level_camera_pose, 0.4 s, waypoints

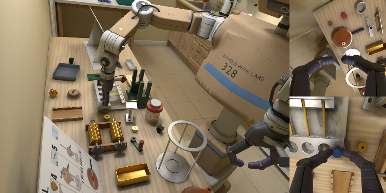R -81 615 745, -2 100 6, 31 6 -95, 18, tips 0 -19 145, 0 16 145. L 322 391 293, 0 100 -1, -100 0 6, 13, tips 0 15 130, 0 -15 130. Base. Camera 671, 11 59 80, 98 -18 0
R480654436498600506531506405018t500500500i500500500 L581598323500600499400500506013t500500500i500500500 B500500500

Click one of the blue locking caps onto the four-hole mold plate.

R477647448499600506528506404025t500498500i500504500
